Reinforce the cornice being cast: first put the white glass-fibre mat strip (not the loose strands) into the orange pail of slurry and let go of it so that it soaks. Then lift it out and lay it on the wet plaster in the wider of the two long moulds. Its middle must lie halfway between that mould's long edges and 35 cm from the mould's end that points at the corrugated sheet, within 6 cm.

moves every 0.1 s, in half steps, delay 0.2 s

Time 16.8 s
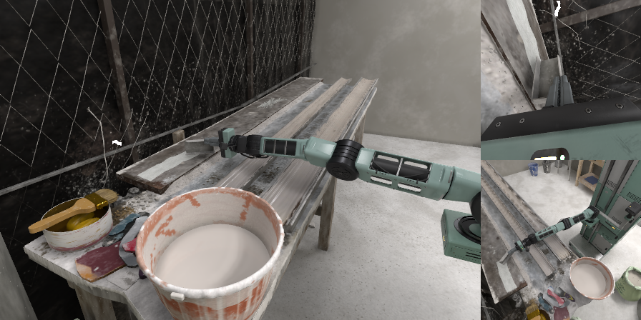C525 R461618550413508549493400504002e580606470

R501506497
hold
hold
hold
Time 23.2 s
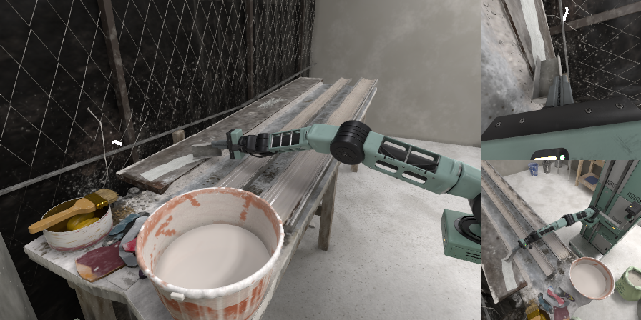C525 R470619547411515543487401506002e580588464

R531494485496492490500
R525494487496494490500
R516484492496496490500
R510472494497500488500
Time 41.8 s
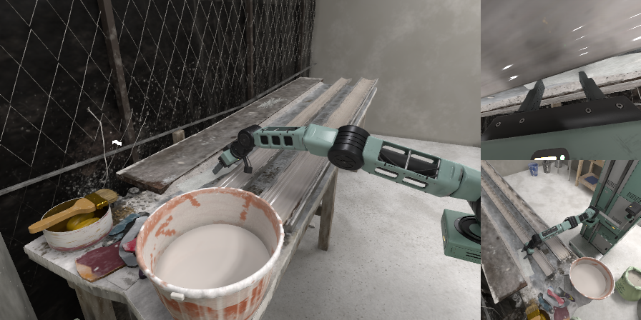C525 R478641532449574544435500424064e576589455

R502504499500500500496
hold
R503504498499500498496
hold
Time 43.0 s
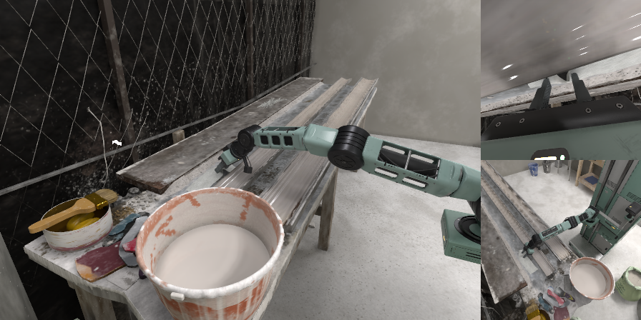C525 R477641532449574544435500424041e576589456

R502504499500500500496
hold
R503504498499500498496
hold
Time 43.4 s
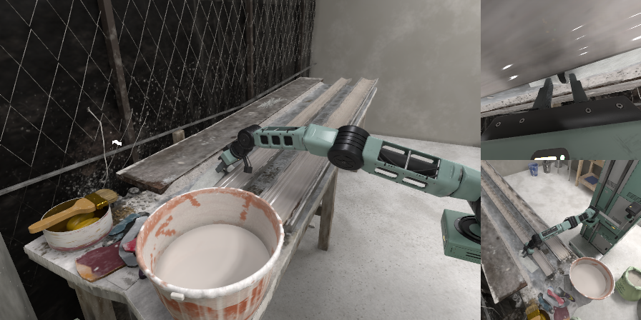C525 R477641532449574544435500424033e576589456

R503504498499500498496
hold
R502504499500500500496
hold
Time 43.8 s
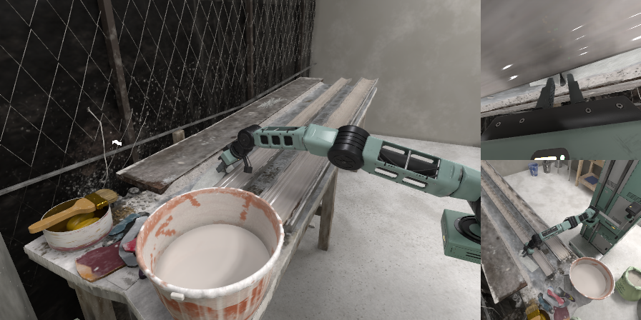C525 R477641532449574544435500424025e576589456

R503504498499500498496
hold
R502504499499500498496
hold
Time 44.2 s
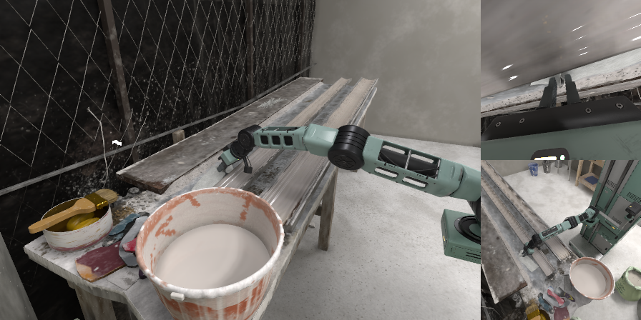C525 R477641532448574544435500424017e576589456

R503504498500500500496
hold
R503504498501500497497
hold
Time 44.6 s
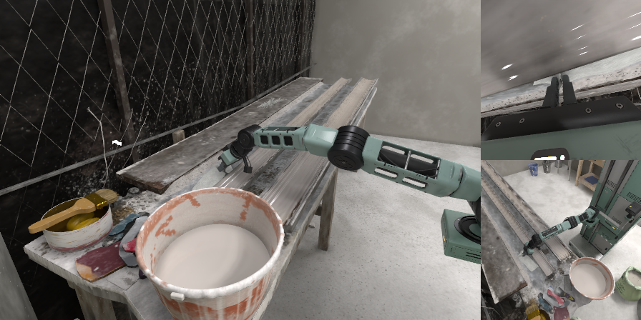C525 R477641532448574544435499424009e576589456

R502504499499500498497
hold
R503494498
R505476497
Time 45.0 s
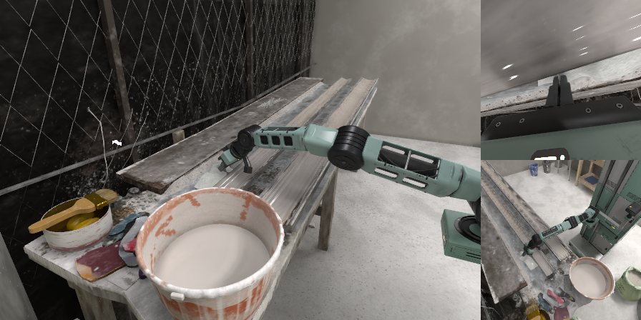C525 R477641532449574544435500424002e576589456

R507458496
R507454496500500500505
R505468497
R503484498
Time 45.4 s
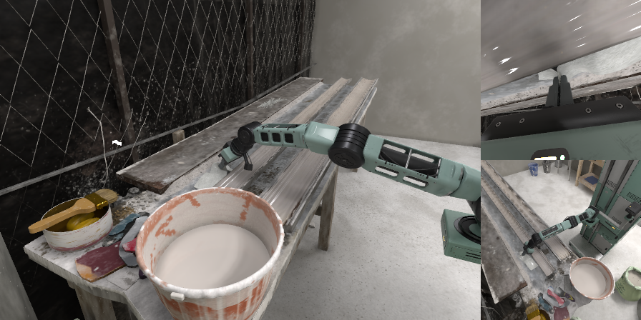C525 R478637531449574543435500424002e577587455

hold
hold
hold
hold
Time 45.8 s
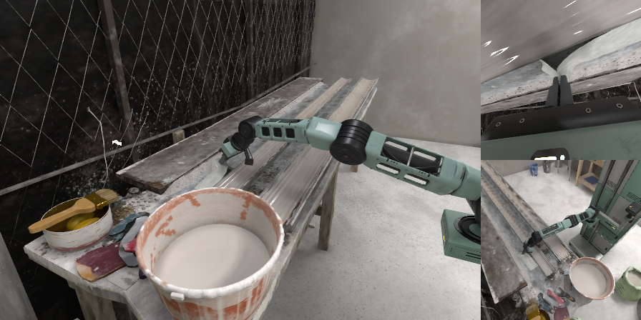C525 R479633531449574543435500424002e577584455

hold
R501494497
R501486497e497492499
R500472500e497478499
R500458500e497462499
R502450499e500452500
R501442497e501450502
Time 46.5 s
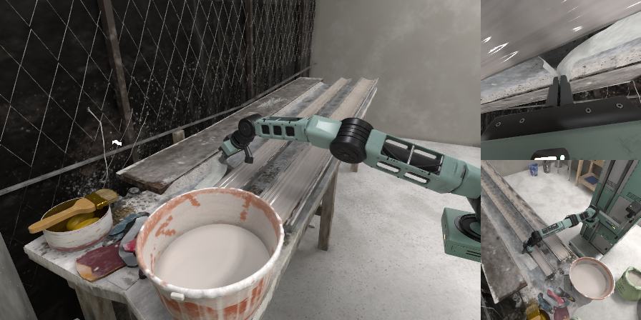C525 R478630531449574543435500424002e577582455

R501438497e502450503
R502444499e501454502
R502452499e500456500
R502452499e500456500
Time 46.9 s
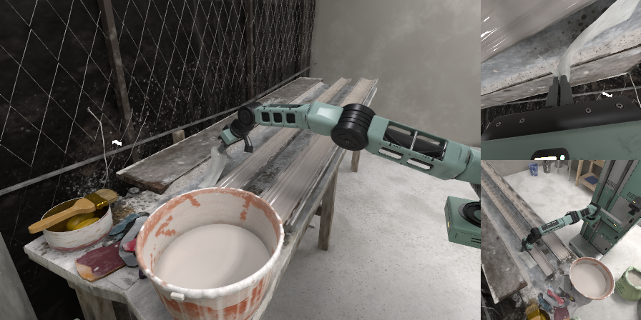C525 R478619531449574543435500424002e577572455

R501452497e500454500
R501452497e500454500
R502450499e500454500
R502450499e500454500
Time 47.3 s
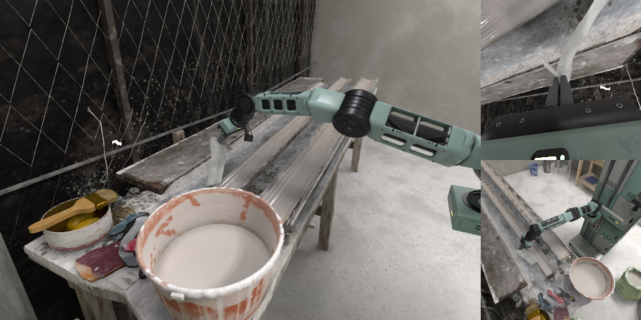C525 R478609531449574543435500424002e577562455

R502452499e500454500
R501458497e500456500
R501468497e499462498
R502482499
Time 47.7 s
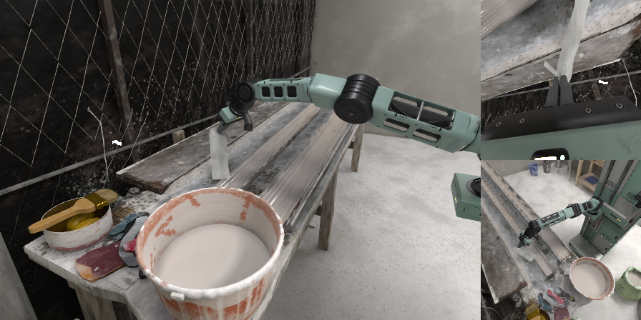C525 R478599531449574543435500424002e577552455

hold
hold
hold
hold
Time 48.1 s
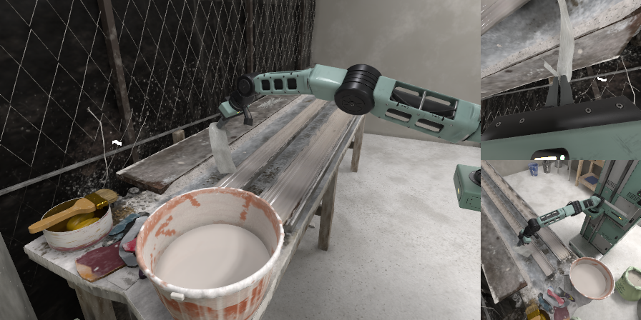C525 R478596531449574543435500424002e577548455

hold
R502474473500496500500
R500452446500492500500
R500432425500490500500
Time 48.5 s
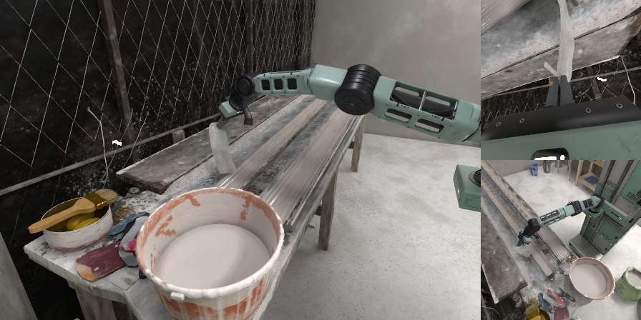C525 R479595531449574543435500424002e577548455

R501430417500488500500
R500424413500486500500
R501424410500486500500
R502426412499488498500
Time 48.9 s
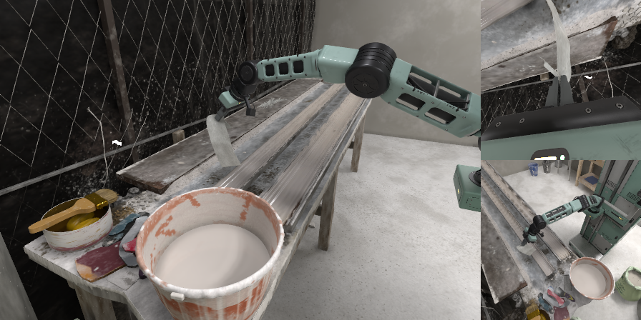C525 R478582516445574539442500419002e579534445

R502424412500488500500
R502422412500488500500
R502424412500486500500
R502430412499486498500
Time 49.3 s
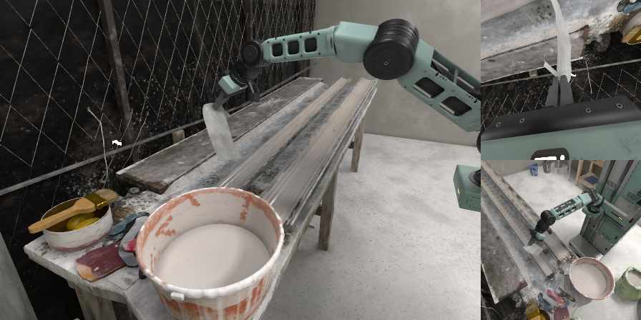C525 R478567498442574534449500414002e584521434

R501436410500486500500
R500440406500488500500e521472454
R501444403500488500500e520474452
R500452401500488500500
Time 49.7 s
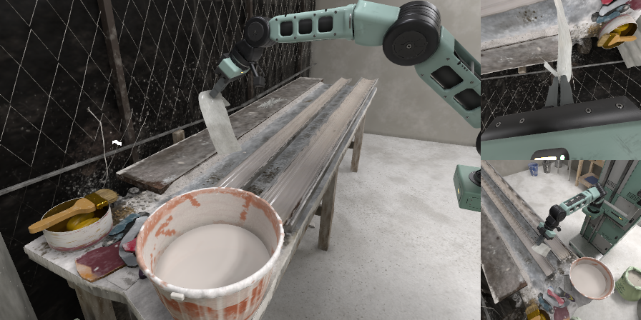C525 R478553479439574528458500409002e590512426

R503460402500488500500
R502468397500488500500
R501474396500488500500
R502480393500488500500
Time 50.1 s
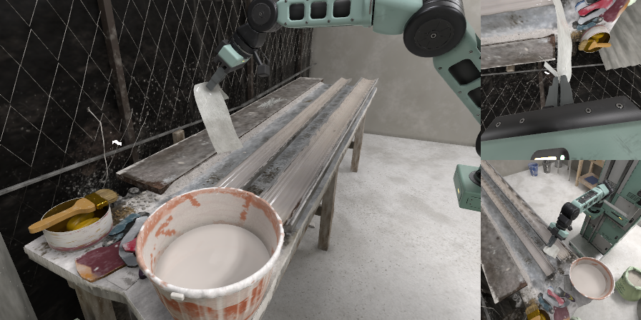C525 R479544459437574523466500406002e595507416

R503486390500490500500
R501492388500490500500
R500496387500490500500
R502500386500488500500
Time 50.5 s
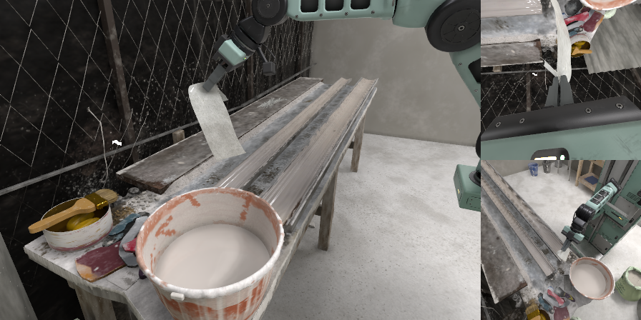C525 R479541437435574518473500404002e599504407

R504500385500488500500e510504451
R502500386500488500500
R501500384500490500500
R502498386500490500500
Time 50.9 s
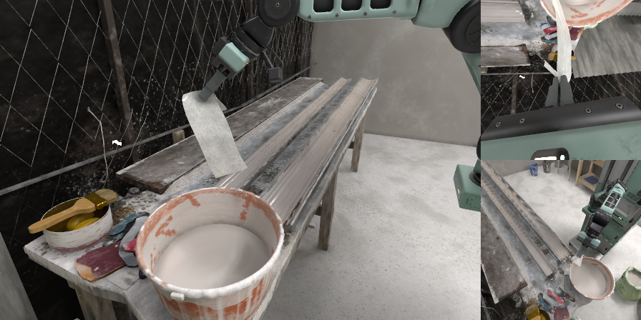C525 R479541413434574513481500402002e602503398

R504498385500490500500
R502500386500488500500
R502500386500488500500
R501500388500490500500
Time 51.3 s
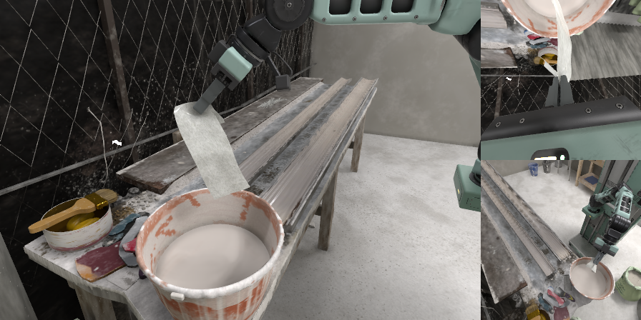C525 R479541390433574508488500401002e603506389

R503500395500490500500
R503500414498492501500
R503500437498494501500
R502500468500496500500
